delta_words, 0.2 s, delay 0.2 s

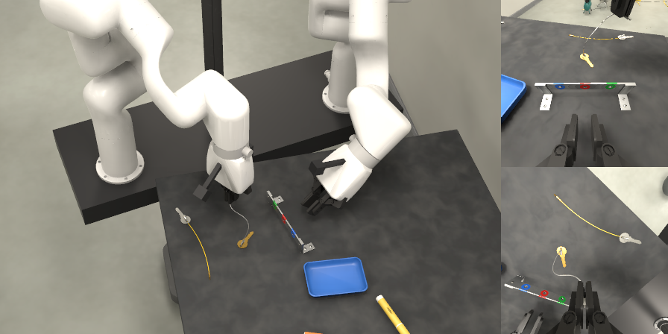R -36 1437 1157, -1 100 0, -77 0 64, 3. L 154 1509 1184, -65 68 -33, -45 1 89, 18. Camera 1560, 0 76 65, 100 0 0

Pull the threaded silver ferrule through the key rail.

R right 17 down 17 near 18 cw 17 close 2 L left 3 down 2 near 2 tipleft 1
